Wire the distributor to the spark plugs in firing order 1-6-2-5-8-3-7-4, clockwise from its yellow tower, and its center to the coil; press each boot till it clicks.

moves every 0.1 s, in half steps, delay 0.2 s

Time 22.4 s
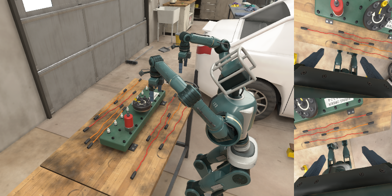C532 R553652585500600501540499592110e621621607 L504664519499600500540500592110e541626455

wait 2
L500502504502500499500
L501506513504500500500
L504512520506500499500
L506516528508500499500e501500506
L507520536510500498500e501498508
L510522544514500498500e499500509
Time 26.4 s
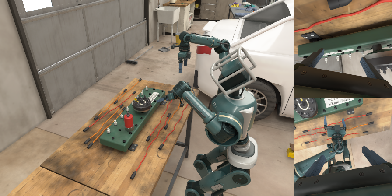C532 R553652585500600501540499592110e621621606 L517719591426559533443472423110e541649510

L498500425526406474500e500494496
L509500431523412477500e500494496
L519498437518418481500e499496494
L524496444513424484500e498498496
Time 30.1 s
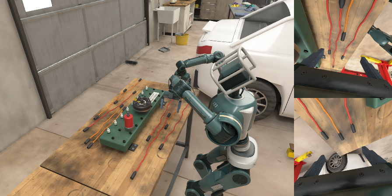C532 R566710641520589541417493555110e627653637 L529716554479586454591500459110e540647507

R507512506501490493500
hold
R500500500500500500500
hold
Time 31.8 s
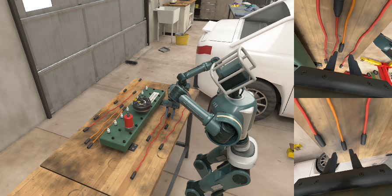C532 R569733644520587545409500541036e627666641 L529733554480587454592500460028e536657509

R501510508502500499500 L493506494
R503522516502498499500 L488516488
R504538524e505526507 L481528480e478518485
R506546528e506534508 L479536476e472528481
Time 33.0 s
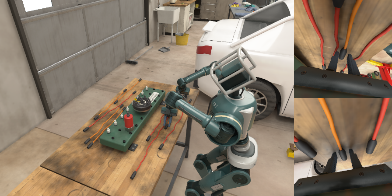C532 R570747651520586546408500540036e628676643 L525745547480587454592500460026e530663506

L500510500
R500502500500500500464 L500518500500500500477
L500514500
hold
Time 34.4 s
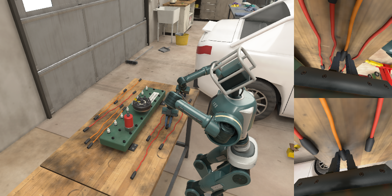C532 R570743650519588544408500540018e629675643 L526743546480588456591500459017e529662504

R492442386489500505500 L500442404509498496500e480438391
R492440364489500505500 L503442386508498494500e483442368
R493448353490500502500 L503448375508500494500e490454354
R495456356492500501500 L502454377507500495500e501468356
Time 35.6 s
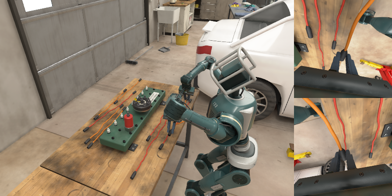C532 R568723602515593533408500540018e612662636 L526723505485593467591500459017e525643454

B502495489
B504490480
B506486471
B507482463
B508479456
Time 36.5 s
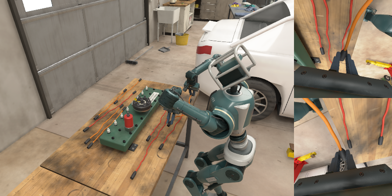C532 R584723620519593530416500554018e632662648 L528723531481593470584500446017e519643481

B513464426
B513463422
B514461419
B514460416
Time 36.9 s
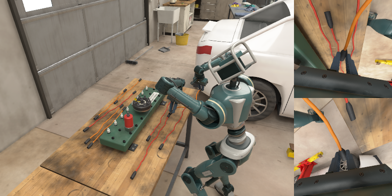C532 R608723641525593526428500569018e661662658 L535723564475593474572500430017e517643517

B515459414
B515459414
B515459415
B514459416
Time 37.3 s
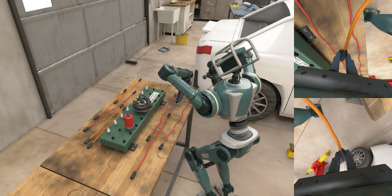C532 R642723659530593519447500585018e698662663 L553723602469593481553500415017e524643560

B514460418
B514461420
B514463424
B513466428
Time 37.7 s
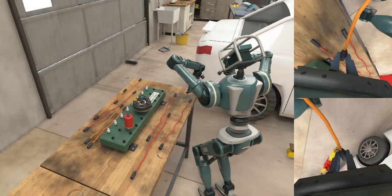C532 R680723668534593511469500595018e735662658 L580723635466593489530500405017e541643601

B512468433
B511471439
B510474446
B509478453
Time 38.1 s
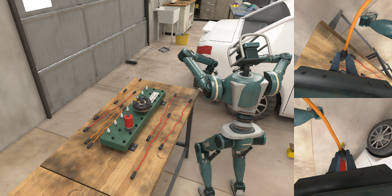C532 R714723668536593503490500599018e766662647 L609723657464593496510500400017e564643633

B507481460
L500500500500500498500 B506485467
B505488475
B503492484
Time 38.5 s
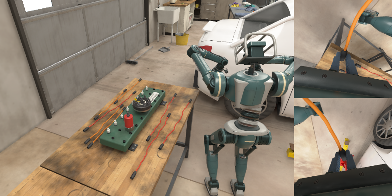C532 R737723664536593498504500600018e785662636 L631723668464593502495500400017e583643650

hold
B502499501
B506497507
B511494513
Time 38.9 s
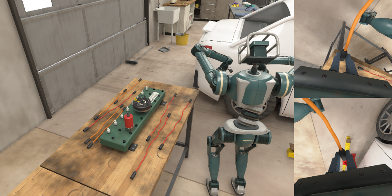C532 R745723662536593496509500600018e792662631 L640723671464593503490500400017e591644656

B517491519
L500500500 B522488525
B526486532
B531483537
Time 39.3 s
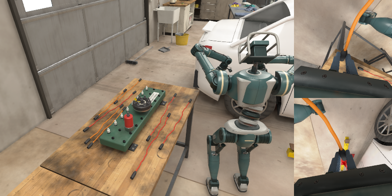C532 R744723668536593498506500600018e792662639 L639723674465593502493500400017e590644657

B535481542
B540479548
B544478553
B548476557
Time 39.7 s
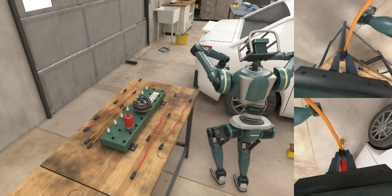C532 R742723687536593502495500600018e793662663 L637723681465594499504500400017e590644660

B552474561
B555472566
B558471569
B561470572
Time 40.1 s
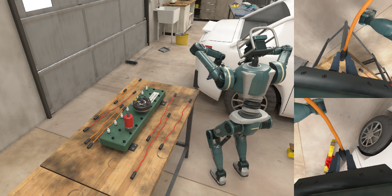C532 R735723715535593507479500598018e789662700 L632723693465594493520500402017e589644664

B564469575
B566468577
B567468579
B568467580
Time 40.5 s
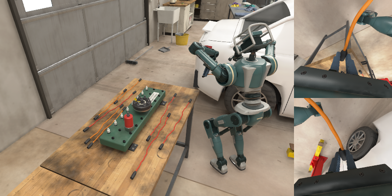C532 R719723750533593514459500591018e775662746 L623723706468593486540500408017e588644669

B569467582
B570467582
B570467582
B569467581
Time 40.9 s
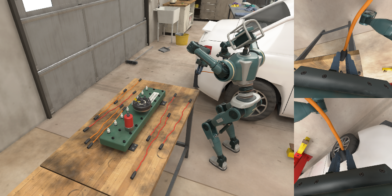C532 R693723783529593522439500579018e749662792 L610723719472593479560500420017e584644674

B568467581
B567468579
B565468577
B563469575
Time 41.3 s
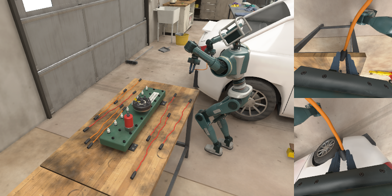C532 R660723810523593528422500563018e711662832 L594723728478593472577500437017e580644678

B561470572
B558471569
B555473565
B552474562
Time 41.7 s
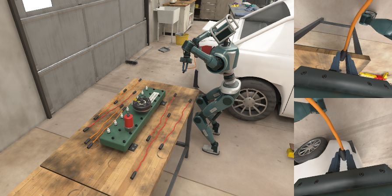C532 R624723827516593532410500544018e669662860 L578723733484593468589500455017e575644681

B548476557
B544477552
B540479547
B535481543
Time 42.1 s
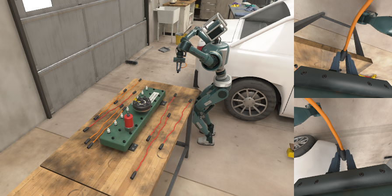C532 R592723835510593534404500527018e631662876 L564723734490593466596500472017e570644683

B530484537
B526486531
B521489525
B516491520
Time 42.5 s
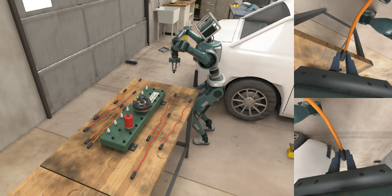C532 R569723837506593535401500515018e602662883 L554723733495593465599500485017e567644683

B511494514
B506497507
B503498502
B506496501
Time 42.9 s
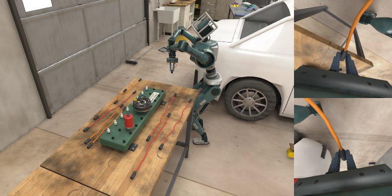C532 R558723837503593536400500509018e588662884 L549723732497593465600500491017e565644683

B514492503
B523487504
B531483505
B537479507
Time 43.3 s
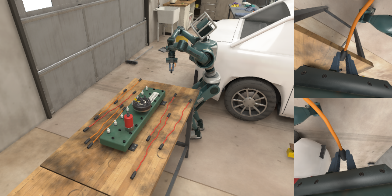C532 R555722838503593536400500508018e585662886 L547723733497594465600500491017e563644685

B543476508
B548473509
B553470509
B557468510
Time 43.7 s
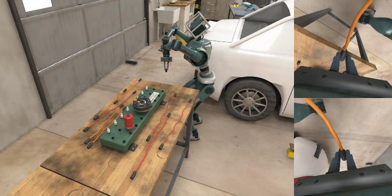C532 R539723846502593536400500506018e569662894 L534723741498594465600500493017e550644693

B561466511
B563465512
B564465512
B563465511
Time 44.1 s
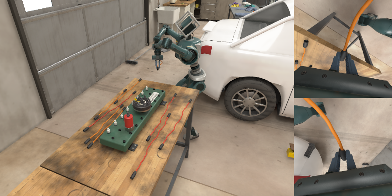C532 R515723858501593536400500503018e542662907 L512723753499593465600500496017e530644705

B562465511
B561466511
B558468511
B554470510
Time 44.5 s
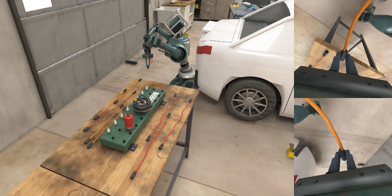C532 R486723871500593536400500500018e512662921 L487723766500593465600500500017e507644718

B550472509
B544475508
B538478507
B531482506
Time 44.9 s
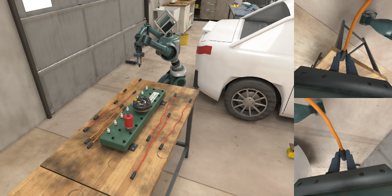C532 R461723881499593536400500497018e486662931 L465723776501593464600500502017e486644729

B525486504
B517491503
B509495502
B503498502
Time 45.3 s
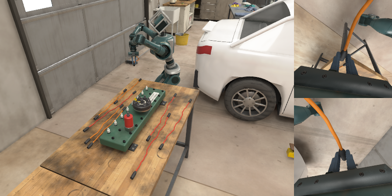C532 R446723887499593536400500495018e470662938 L452723782502593464600500504017e474644735

B503498504
B506496509
B510494514
B514492519
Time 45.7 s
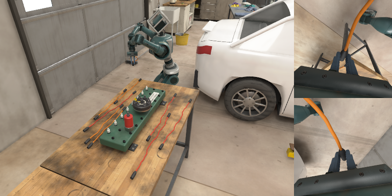C532 R443723887498593536400500494018e466662938 L450723782502593465600500505017e472644736

B517489524
B520487529
B524485534
B527484538
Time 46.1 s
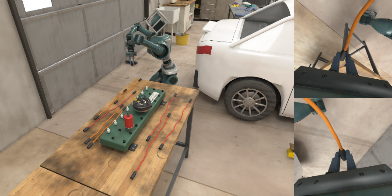C532 R435723885496593536401500489018e455662938 L447723781504594465599500510017e471644736

B530482543
B533481547
B537479551
B540477555
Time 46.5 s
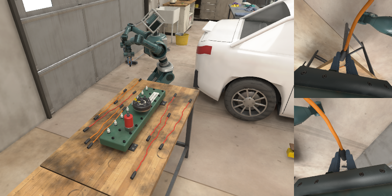C532 R418723880492593535402500478018e433662934 L441723777508594465598500521017e471644735

B542475559
B544474563
B547474567
B550473570
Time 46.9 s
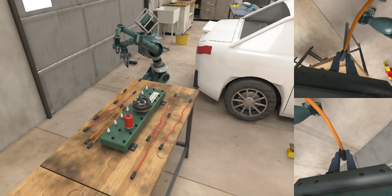C532 R394723869487593533407500463018e401662925 L434723771513594467593500536017e470644734

B552471573
B554469576
B556469578
B558468580
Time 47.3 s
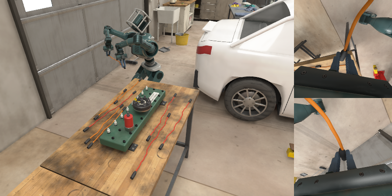C532 R368723849480593530416500445018e363662905 L426723761519594470584500554017e469644732

B560468583
B561467585
B562466586
B563466588
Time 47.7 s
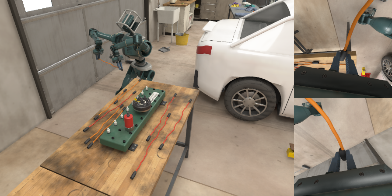C532 R343723821474593525431500427018e325662874 L420723749526593476569500572017e468644730

B564466589
B565465590
B565465590
B565465590
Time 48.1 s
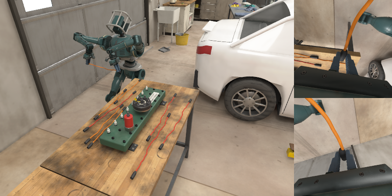C532 R324723784469593517452500412018e293662830 L417723734531593483549500587017e468644728

B565465590
B565465590
B565465590
B564466589
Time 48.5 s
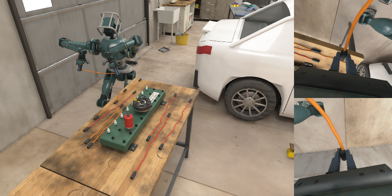C532 R315723742465593509477500403018e273662779 L418723718534594492524500597017e468644726

B563466588
B562466586
B561467584
B559468582
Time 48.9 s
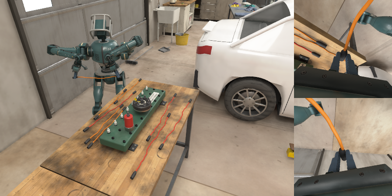C532 R317723699464593499502500400018e267662724 L422723703535593501498500600017e470644724

B557468581
B556469579
B554470576
B552471572
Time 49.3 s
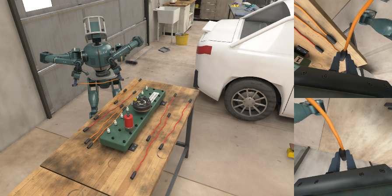C532 R329723662465593491526500404018e274662674 L430723690534594509474500597017e471644722

B549472569
B547473566
B544475562
B542476559
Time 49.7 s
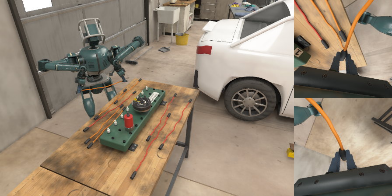C532 R346723632468593484546500411018e290662632 L439723681531593516454500589017e472644721

B539478555
B536479551
B533481546
B530482542
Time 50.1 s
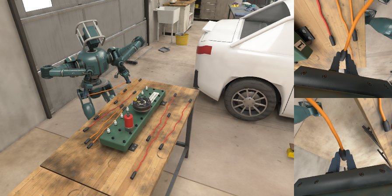C532 R365723611471593478561500421018e310662601 L448723675528593522439500580017e474644720

B526484538
B523486533
B520488528
B516490524
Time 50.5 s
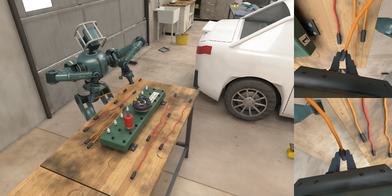C532 R381723597474593475571500429018e328662581 L455723672525593525430500571017e475644720

B513492519
B509494514
B506496508
B503498504
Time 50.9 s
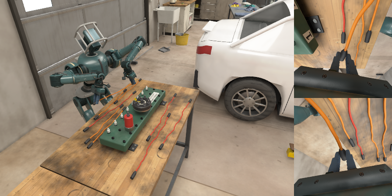C532 R391723591476593473576500435018e339662571 L459723671523593527425500566017e476644720

hold
hold
hold
R505498488503502495500 L504494483493496501500
